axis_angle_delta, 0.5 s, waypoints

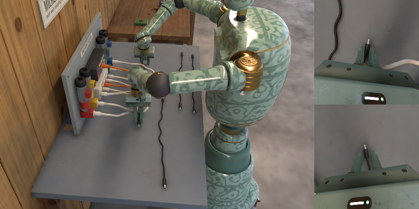R 475 -365 36, -2 -36 -93, -100 2 1, 25. L 464 133 34, -3 36 -93, 100 8 0, 14. Base. Camera 339 1166 983, 3 -77 -64, -100 -5 1

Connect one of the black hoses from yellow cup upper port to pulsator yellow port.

right position: 0.3 0.0 -2.4; rotation: 0.23 -0.93 0.27 0.2
left position: 0.0 0.0 0.0; gripper: 0.0
base: 0.0 0.0 0.0
